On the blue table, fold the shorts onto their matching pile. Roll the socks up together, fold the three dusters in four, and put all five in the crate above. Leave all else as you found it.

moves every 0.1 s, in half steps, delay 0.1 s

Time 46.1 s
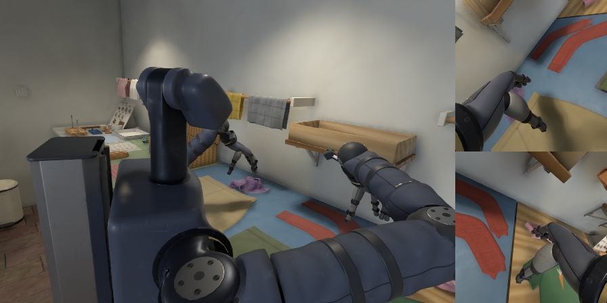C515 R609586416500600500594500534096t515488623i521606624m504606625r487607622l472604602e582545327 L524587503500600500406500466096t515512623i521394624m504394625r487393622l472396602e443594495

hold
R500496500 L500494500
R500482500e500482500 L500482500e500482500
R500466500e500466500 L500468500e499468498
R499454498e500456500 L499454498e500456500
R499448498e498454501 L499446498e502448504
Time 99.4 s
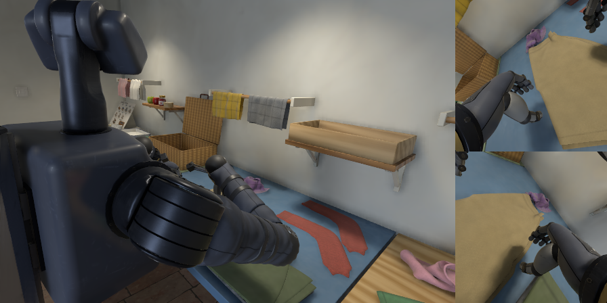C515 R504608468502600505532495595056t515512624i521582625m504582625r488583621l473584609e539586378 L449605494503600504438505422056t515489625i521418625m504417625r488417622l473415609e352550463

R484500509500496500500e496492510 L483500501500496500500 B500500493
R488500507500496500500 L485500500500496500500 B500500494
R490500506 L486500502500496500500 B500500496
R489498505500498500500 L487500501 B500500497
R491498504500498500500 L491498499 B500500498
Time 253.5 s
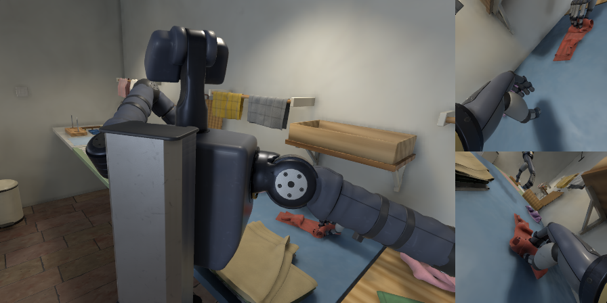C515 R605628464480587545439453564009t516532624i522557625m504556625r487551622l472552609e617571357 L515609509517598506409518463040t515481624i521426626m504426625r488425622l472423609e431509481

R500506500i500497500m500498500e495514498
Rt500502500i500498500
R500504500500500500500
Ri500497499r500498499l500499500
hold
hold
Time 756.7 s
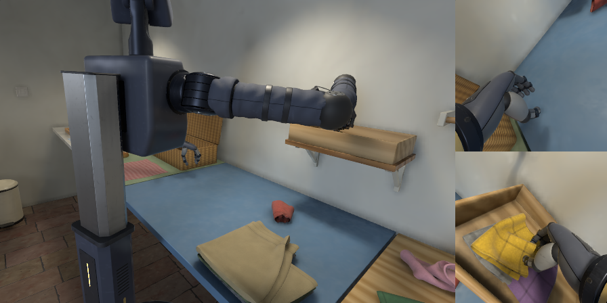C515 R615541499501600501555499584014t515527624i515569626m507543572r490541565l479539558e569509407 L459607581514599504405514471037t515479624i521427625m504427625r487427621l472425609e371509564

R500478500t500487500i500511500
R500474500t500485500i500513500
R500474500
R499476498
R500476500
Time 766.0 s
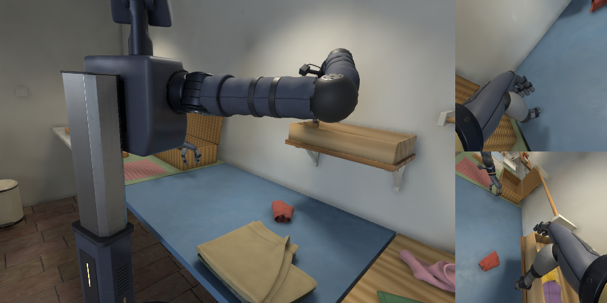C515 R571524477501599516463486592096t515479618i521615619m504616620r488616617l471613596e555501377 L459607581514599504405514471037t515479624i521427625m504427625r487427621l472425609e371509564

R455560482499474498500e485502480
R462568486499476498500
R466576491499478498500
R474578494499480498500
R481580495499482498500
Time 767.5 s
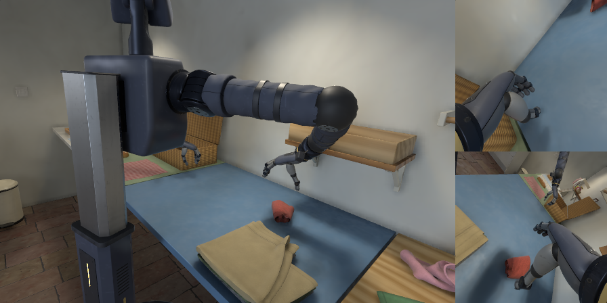C515 R559589473500599517419490557096t515479618i521615619m504616620r488616617l471613596e562508387 L459607581514599504405514471037t515479624i521427625m504427625r487427621l472425609e371509564

R503564501502488495500
R502556499503488497500
R504550498501488497500
R504544498501490497500
R504538500501492497500
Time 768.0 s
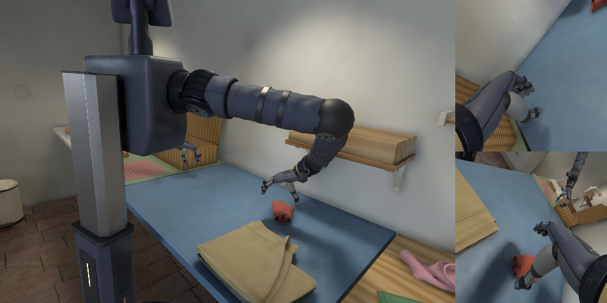C515 R560605473501598518412492548096t515479618i521615619m504616620r488616617l471613596e564515394 L459607581514599504405514471037t515479624i521427625m504427625r487427621l472425609e371509564

R503530501501494497500
R502524499499496498500
R502518499500496500500
R500512500
hold
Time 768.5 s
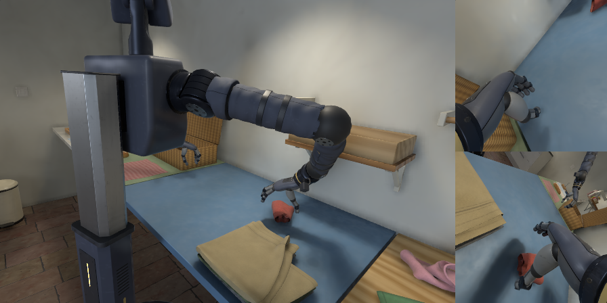C515 R561611473501598519410492544096t515479618i521615619m504616620r488616617l471613596e565518398 L459607581514599504405514471037t515479624i521427625m504427625r487427621l472425609e371509564

hold
hold
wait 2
Re495512493
Re493516488
Re493516488
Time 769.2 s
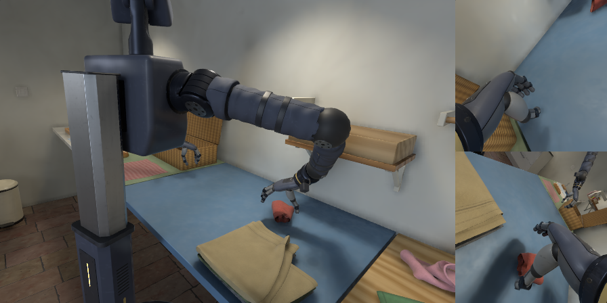C515 R561611473501598519410492544096t515479618i521615619m504616620r488616617l471613596e564520396 L459607581514599504405514471037t515479624i521427625m504427625r487427621l472425609e371509564

Re491520489
hold
Re492518490
Re488524488
Re489524489
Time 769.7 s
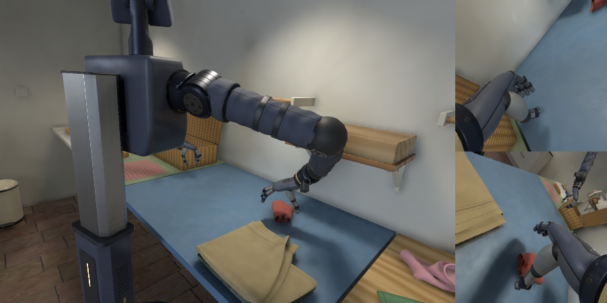C515 R560611473501598519410492544096t515479618i521615619m504616620r488616617l471613596e562525394 L459607581514599503405514471037t515479624i521427625m504427625r487427621l472425609e371509564

Re486526488
Re485532489
Re485530491
Re483534490
Re478540490
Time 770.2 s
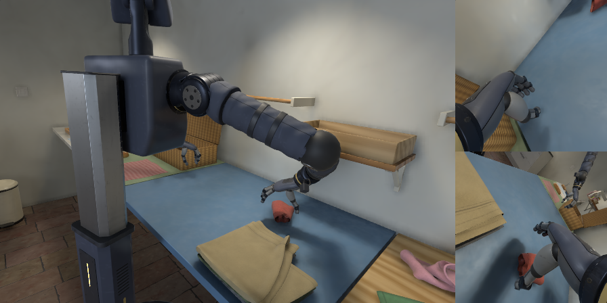C515 R561611473501598519410492544096t515479618i521615619m504616620r488616617l471613596e559531391 L459607581514599504405514471037t515479624i521427625m504427625r487427621l472425609e371509564

Re475546491
Re469552493
Re467556499
Re464558502
Re462560507
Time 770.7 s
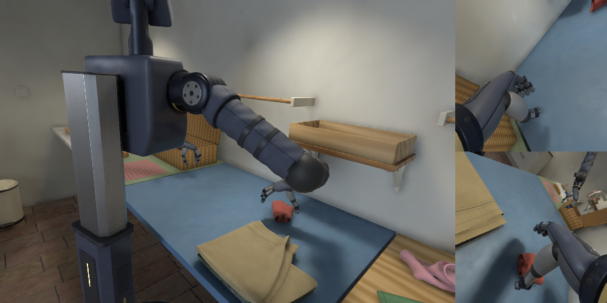C515 R561611473501598519410492544096t515479618i521615619m504616620r488616617l471613596e549548389 L459607581514599504405514471037t515479624i521427625m504427625r487427621l472425609e371509564

Re458562513
Re456562519
Re467546518
hold
hold
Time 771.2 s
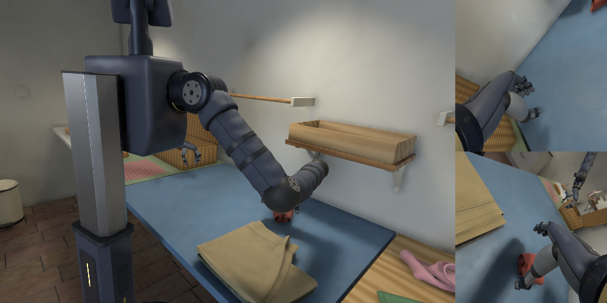C515 R560611474501598519410492544096t515479618i521615619m504616620r488616617l471613596e540561393 L458607581514599504405514471037t515479624i521427625m504427625r487427621l472425609e371509564

R503506503499498498500
R507512506497496499500
R508518510497492499500
R510524513495490498500
R511530517495490498500
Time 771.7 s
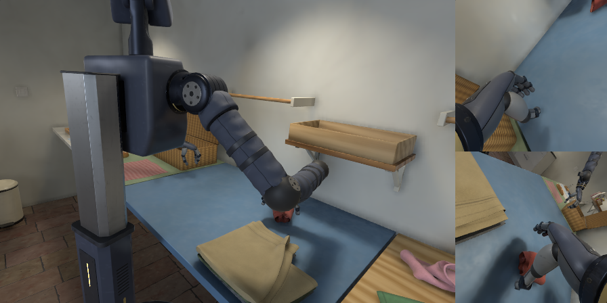C515 R562615475501599516408495539096t515479618i521615619m504616620r488616617l471613596e542561398 L459607581514599504405514471037t515479624i521427625m504427625r487427621l472425609e371509564

R513532521495490498500
R512530523493490499500
R511528526493490499500
R509526527493492499500
R510524528493494499500
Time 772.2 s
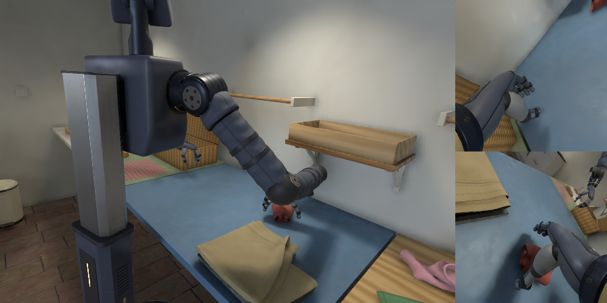C515 R566624482501599510405498531096t515479618i521615619m504616620r488616617l471613596e545564411 L459607581514599504405514471037t515479624i521427625m504427625r487427621l472425609e371509564

R509522531492494501500
R509522533492494501500
R509518531493496499500
R506512526493496499500
R504508520
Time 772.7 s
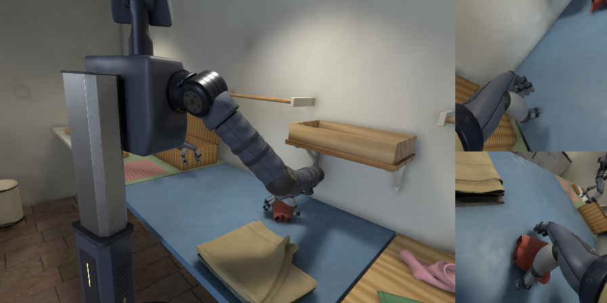C515 R568629490500600503403499526096t515479618i521615619m504616620r488616617l471613596e547564426 L459607581514599504405514471037t515479624i521427625m504427625r487427621l472425609e371509564

R504506514
hold
R501500502498500501500
hold
R500500500
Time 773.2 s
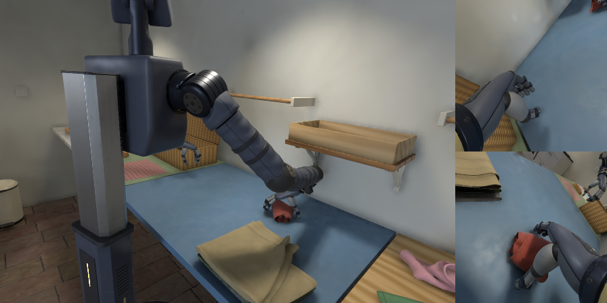C515 R568630491500600501403499526096t515479618i521615619m504616620r488616617l471613596e547563429 L459607581514599504405514471037t515479624i521427625m504427625r487427621l472425609e371509564

Rt500504502i500497502m500496503r500494503l500496503
Rt500511506i500489506m500488506r500487505l501489507
Rm500488505r500487504
Rt500511505i500488505m500488503r500489502l500491506
Rt500511502i500490502m500489501r500489501l500494504
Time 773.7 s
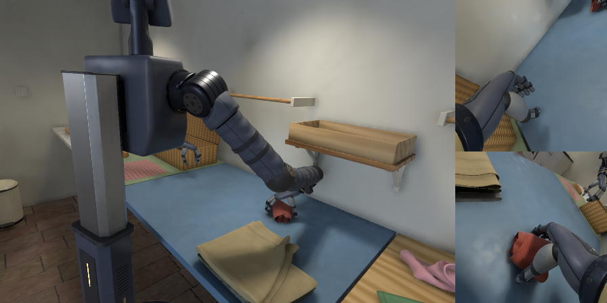C515 R568630491500600501403499526096t515489623i521604625m504603625r488602621l472602603e547563429 L459607581514599504405514471037t515479624i521427625m504427625r487427621l472425609e371509564

Rt500509501i500490501m500488500r500487500
Rt500511500i500489500m500488500r500487500l501495503
Ri500490500m500488500r500488500l500490504
Ri500490500m500488500r500489500l500491503
Rt500504499i500489500m500490500r500495500l500492502
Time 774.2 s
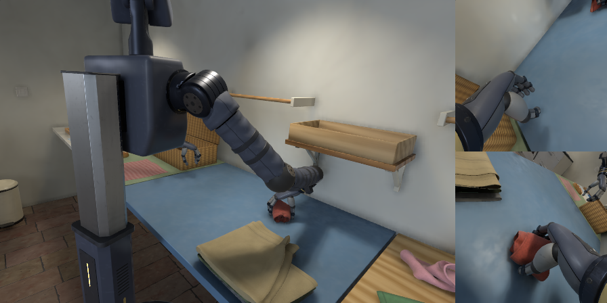C515 R568630491500600501403499526067t515503625i521587626m504585626r488584621l472591609e547563429 L459607581514599504405514471037t515479624i521427625m504427625r487427621l472425609e371509564

Rt500510500m500495500r500495500l500493501
Rt500511500i501496500m500497500l500494500
Rt500499500r500495500l500493500
Rt500502500i500496500m500495500r500492500l500490500
Rt500507499i500492499m500494499r500492500l500491500
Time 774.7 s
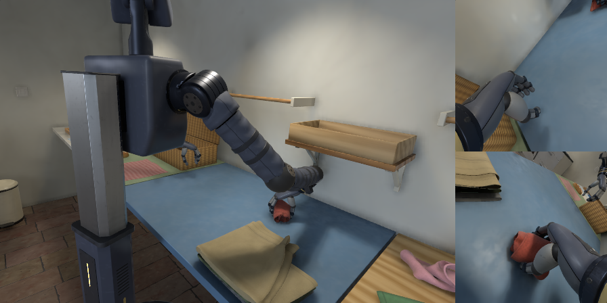C515 R568630491500600501403499526054t515509625i521579626m504578625r488576621l472579609e547563429 L459607581514599504405514471037t515479624i521427625m504427625r487427621l472425609e371509564

Rt501512499i500492499m500494499
Rt501511499i500492499m500494499r500495500l500495500
Rt500506500m500495500r500495500l500494500
Rt500502500i500496500m500495500r500494500l500494500
Ri500497500m500496500r500494500l500494500
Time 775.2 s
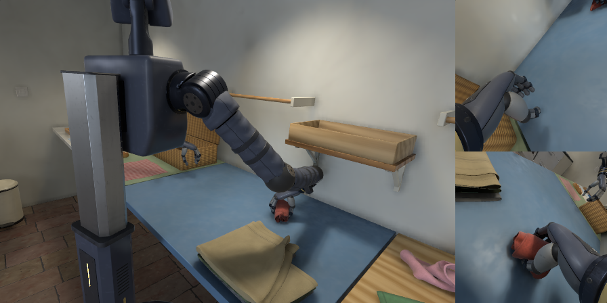C515 R568630491500600501403499526034t516521624i521569625m504570625r488568622l472570609e547563429 L459607581514599504405514471037t515479624i521427625m504427625r487427621l472425609e371509564

Ri500497500m500496500r500495500l500495500
Rt499500500r500496500
Rr500497500l500497500
Rm500498500
Ri500499500r500498500
Rl501499500
Ri500498500r500498500
hold
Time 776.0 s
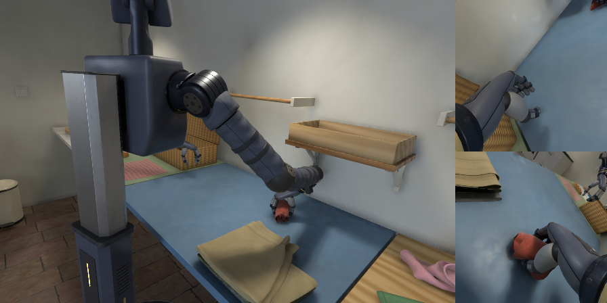C515 R568630491500600501403499526030t515519624i521565625m504564625r488560622l473562609e547563429 L459607581514599504405514471037t515479624i521427625m504427625r487427621l472425609e371509564

Rl500499500
Rm500499500
hold
Rr500499500
Rl500499500
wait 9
R498496496502500499500
R499490492504502498500
R496484486506504498500
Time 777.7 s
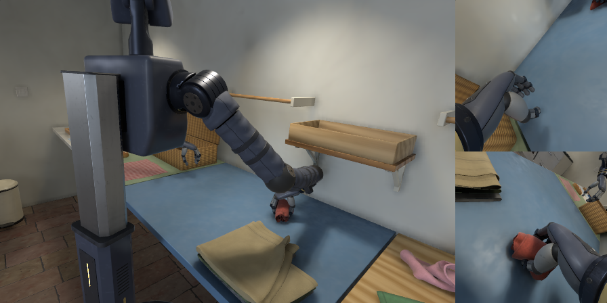C515 R568629491500600503404500526030t515519624i521565625m504564625r488559622l472560609e547564427 L459607581514599503405514471037t515479624i521427625m504427625r487427621l472425609e371509564

R495478483506506500500
R491476478507506501500
R489476474508508499500m500499500
R488478472506508500500t500501500r500499500
R488478472504508500500i500499500
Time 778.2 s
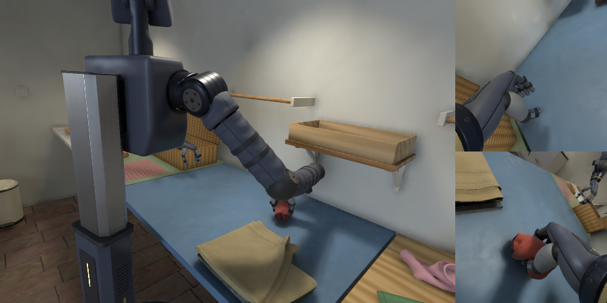C515 R566623485502600509405499532029t515520624i521565625m504563625r488559622l472560609e545564413 L459607581514599504405514471037t515479624i521427625m504427625r487427621l472425609e371509564

R487478473505508502500t500502500
R487476475505510502500
R488474477504510500500i500499500
R487472479503508501500m500499500r500499500l500499500
R489472483503508503500
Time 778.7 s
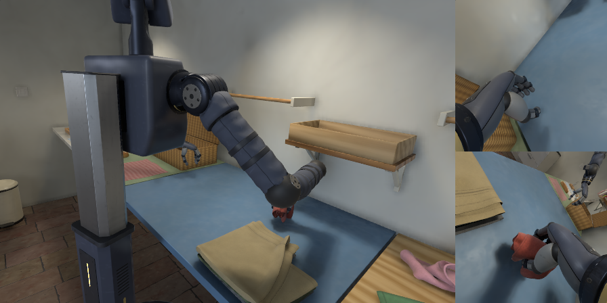C515 R562616478502599513409497540028t515521624i521564625m504563625r488558622l472560609e543562401 L459607581514599504405514471037t515479624i521427625m504427625r487427621l472425609e371509564

R491472484503508503500i500499500
R492474486501508502500t500502500
R494478490501506502500
R495484493501504502500i500499500m500499500r500499500l500499500
R496490495i500498500
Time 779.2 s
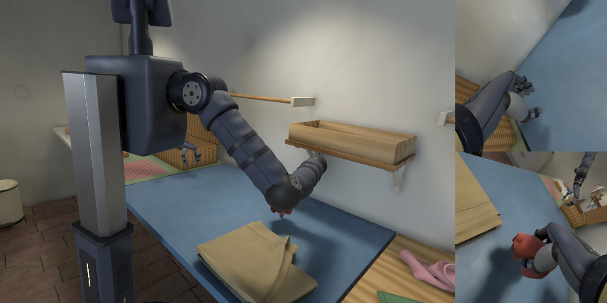C515 R560609475501599515411494546026t515522624i521564625m504562625r488557622l472559609e542560394 L459607581514599504405514471037t515479624i521427625m504427625r487427621l472425609e371509564

hold
R500498500t500502500m500499500r500499500l500499500
hold
Ri500499500m500498500
Rt500502500i500498500r500498499l500499500
hold
Rt500503500l500499500
Ri500498500m500498500l500499500
Rr500499500
Rt500503500i500498500r500498500l501498500
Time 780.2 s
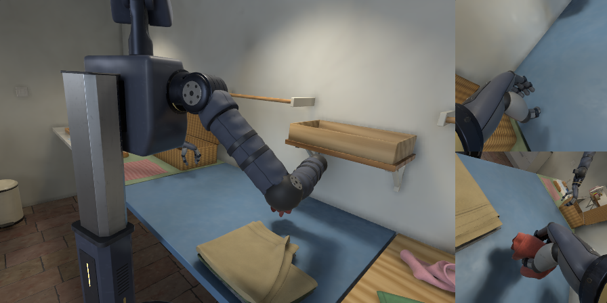C515 R560609475501599515411494546021t515523625i521561626m505559625r488555621l472556609e542560394 L459607581514599504405514471037t515479624i521427625m504427625r487427621l472425609e371509564

R500498500502502499500i500497500m500498500r500497500
R497492499t500504500l500498500
R497484499501504502500i500497499m500498499r500498500l500498500
R497478499499504503500t500504499i500497499m500497499r500498500l500498500
R497472497498506501500t500504499r500498500
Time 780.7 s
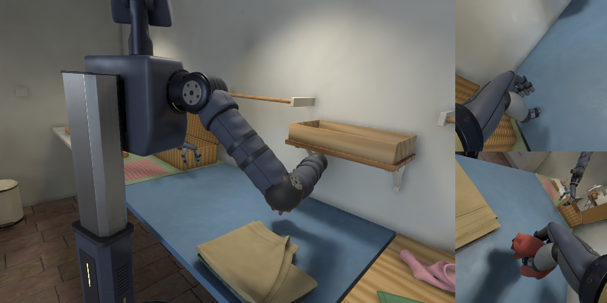C515 R560605475501599515413493548018t515525625i521559626m505557625r487552622l472554609e542559393 L459607581514599504405514471037t515479624i521427625m504427625r487427621l472425609e371509564

R497466497500508500500l500499500
R497462497501508502500
R497454497499508503500
R494448496499510503500
R494444496501512502500
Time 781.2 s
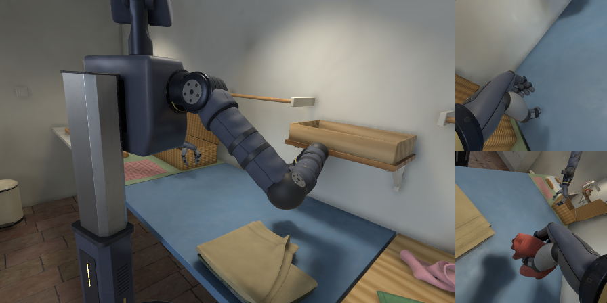C515 R559594474501599515417492555017t515525625i521558626m504556625r487551622l472553609e543556389 L459607581514599504405514471037t515479624i521427625m504427625r487427621l472425609e371509564

R495438498501512502500e502490488
R497430497499514503500e503490492
R496426495499514503500e507484491
R496424495500514504500
R497424497500516504500
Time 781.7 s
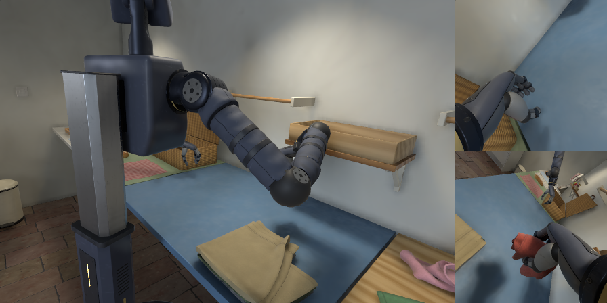C515 R558575473500599515425491566017t515525625i521558626m504556625r487551622l472553609e544552386 L459607581514599504405514471037t515479624i521427625m504427625r487427621l472425609e371509564

R498422496499516503500
R500422496501516502500
R501422497501518502500
R504422498502518504500
R508424499502518504500
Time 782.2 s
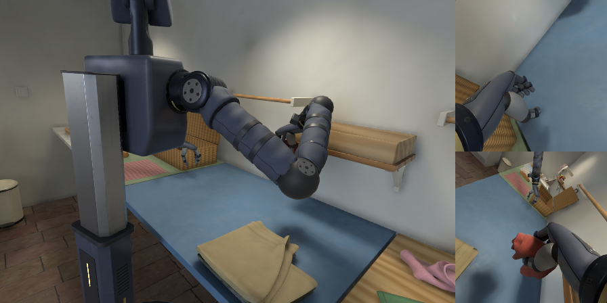C515 R558553472501599515437489577017t515525625i521558626m504556625r487551622l472553609e548546386 L459607581514599504405514471037t515479624i521427625m504427625r487427621l472425609e371509564

R510424498499518503500
R514424498499518503500
R520424500502518504500
R527428502502518504500
R533430501501520502500
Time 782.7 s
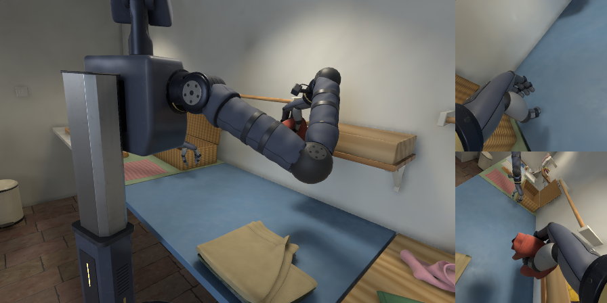C515 R563532472500599515452487587017t515525625i521558625m504556625r487551622l472553609e555535387 L459607581514599504405514471037t515479624i521427625m504427625r487427621l472425609e371509564

R540434503501524502500
R545440505499528503500
R552448504499530503500
R556452505501532502500
R562458504500532500500
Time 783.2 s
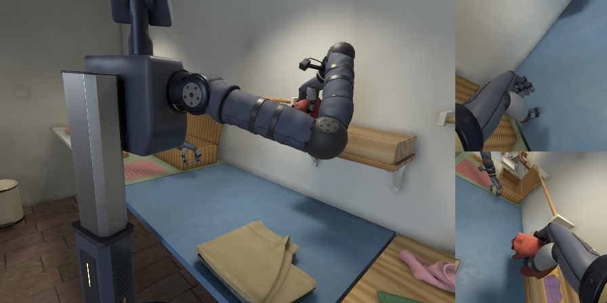C515 R576516473502599515477486596016t514526625i521558625m504556625r487551622l472553609e560520387 L459607581514599504405514471037t515479624i521427625m504427625r487427621l472425609e371509564

R567464504500530500500
R569472504501530502500
R572478502501530502500
R575484499501532502500
R575492499500532500500
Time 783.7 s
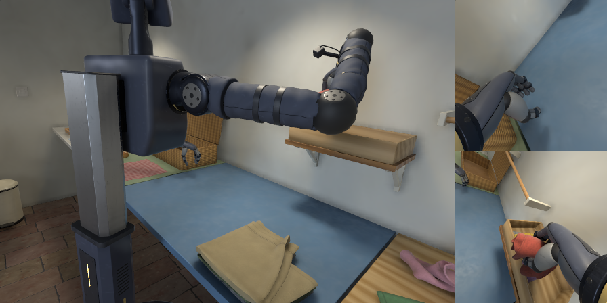C515 R596509474504599514506486599016t514526625i521558625m504556625r487551622l472553609e561506386 L459607581514599504405514471037t515479624i521427625m504427625r487427621l472425609e371509564

R575498499500530500500
R575504499501530502500
R576510501501530502500
R574514501500530500500
R569518504500530500500e505472517
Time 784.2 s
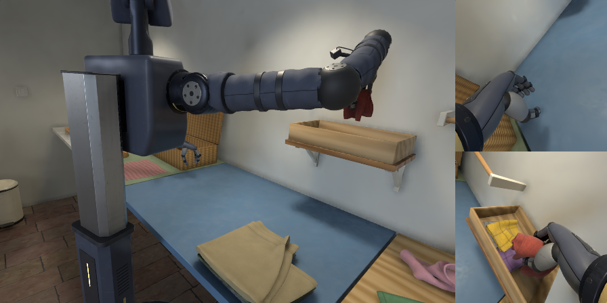C515 R617510474506599512534486593016t514526625i521558625m504556625r487551622l472553609e561493387 L459607581514599504405514471037t515479624i521427625m504427625r487427621l472425609e371509564

R563522506501528502500e503474518
R558528510500524500500
R555528512498518501500
R548530512498514501500
R542528513498514501500
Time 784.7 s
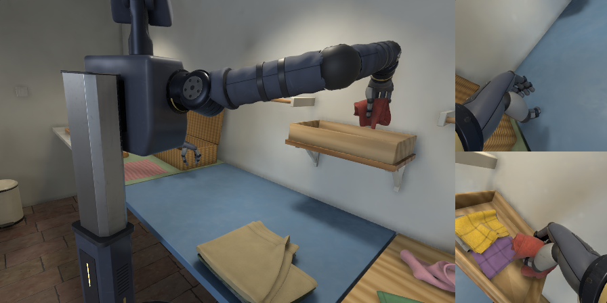C515 R633517476506599510553488584016t514526625i521558625m504556625r487551622l472553609e563484396 L459607581514599504405514471037t515479624i521427625m504427625r487427621l472425609e371509564

R536528513498512501500
R531526511498510501500
R528522510498510501500
R524518510498508501500
R519516509497508499500
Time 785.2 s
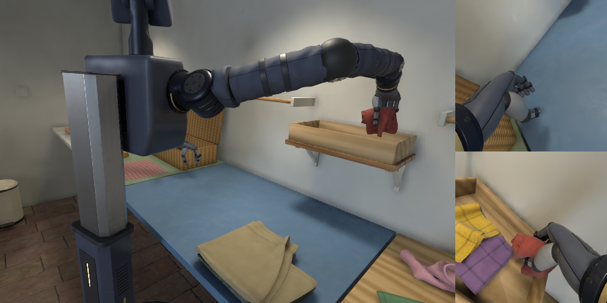C515 R641524479506600507561491579016t514526625i521558625m504556625r487551622l472553609e565481405 L459607581514599504405514471037t515479624i521427625m504427625r487427621l472425609e371509564

R516514506499506498500
R512510504500504500500
R508508503500504500500
hold
R502500499
